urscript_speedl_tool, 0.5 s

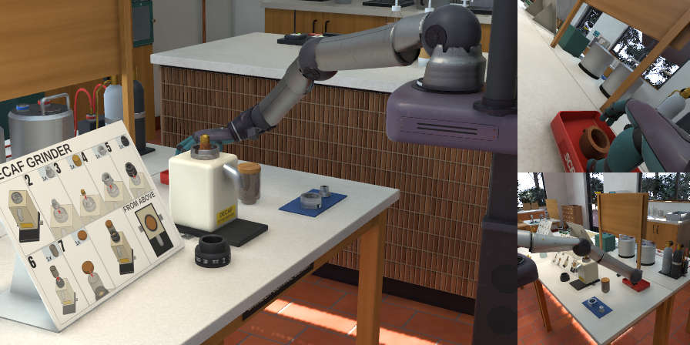R -169 637 2066, -44 89 -4, -89 -45 -9, 64, tips 15 7 124, 24 86 126, 6 86 125, -10 41 64, -22 40 57. Base. Camera 675, 0 30 95, 100 -1 0

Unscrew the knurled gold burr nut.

speedl(in_tool([0.002, 0.002, -0.001, 0.00, 0.00, 0.00]), a=5)
rq_move(85)
set_thumb([0.000, 0.000, 0.000])
set_index([0.000, 0.000, 0.000])
set_middle([0.000, 0.000, 0.000])
set_ring([0.000, -0.002, 0.003])
set_little([0.000, 0.000, 0.002])
set_base([0.000, 0.000, 0.000])
